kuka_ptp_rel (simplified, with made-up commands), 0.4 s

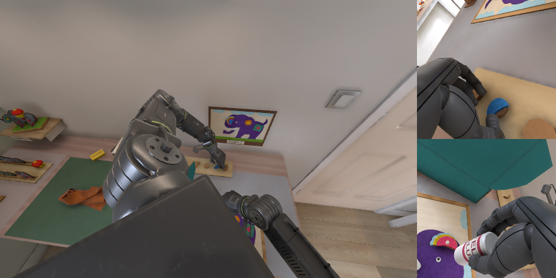R joints 42 3 -88 98 52 -59 -18, 244 187 136, 0 0 -100, -30 95 0, 22, tips 13 21 104, 20 55 104, 5 56 105, -9 36 47, -18 35 42. L joints 47 69 -103 71 -23 38 59, 357 418 26, 0 0 -100, -35 94 0, 17, tips 14 -19 90, 14 -60 92, 5 -37 62, -8 -34 55, -18 -33 50. Torso joints 839. Base. Head 59 49. Camera 93 71 746, 34 56 -75, 86 -52 0

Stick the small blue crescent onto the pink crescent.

R: PTP_REL {A1 4.16, A2 11.44, A3 5.03, A4 2.34, A5 11.94, A6 0.00, A7 -11.27}
R: GRIP(6.7)
L: PTP_REL {A1 -1.15, A2 -1.01, A3 0.56, A4 -1.66, A5 0.96, A6 0.36, A7 -1.23}
L: GRIP(8.1)
L: SET_thumb({thumb_x 1.0, thumb_y -3.0, thumb_z 0.0})
L: SET_index({index_x 0.8, index_y 6.3, index_z 0.1})
